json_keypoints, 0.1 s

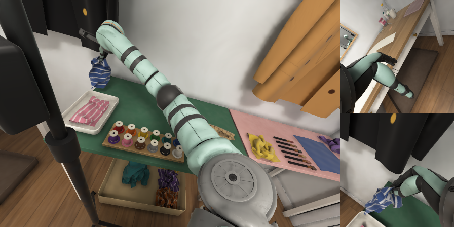R 788 -435 214, 42 11 -90, 58 -80 18, 0, tips 12 30 105, 18 40 105, 5 40 105. L 666 220 168, 0 0 -100, -99 -16 0, 81, tips 13 10 103, 18 -89 104, 3 -89 105. Base. Head -55 30. Camera 214 -75 496, 31 -71 -63, -78 -57 26
{"right": {"points": [736.9, -448.0, 321.9, 782.1, -426.8, 212.3, 793.7, -442.8, 215.8], "thumb": [11.7, 30.1, 105.1], "index": [18.2, 39.8, 104.7], "middle": [4.8, 40.2, 104.8]}, "left": {"points": [666.6, 220.8, 287.9, 616.8, 212.3, 168.0, 716.0, 228.6, 167.8], "thumb": [12.7, 10.3, 103.3], "index": [17.8, -89.0, 104.3], "middle": [3.4, -89.5, 105.3]}, "base": [0.0, 0.0, 0.000], "head": [-0.961, 0.522]}

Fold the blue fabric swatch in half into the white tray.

{"right": {"points": [736.7, -448.2, 321.9, 782.0, -427.0, 212.4, 793.5, -443.0, 215.9], "thumb": [16.1, 60.4, 90.5], "index": [15.5, 23.1, 95.4], "middle": [4.1, 32.3, 99.6]}, "left": {"points": [666.6, 220.8, 287.8, 616.8, 212.4, 167.9, 716.1, 228.7, 167.7]}}
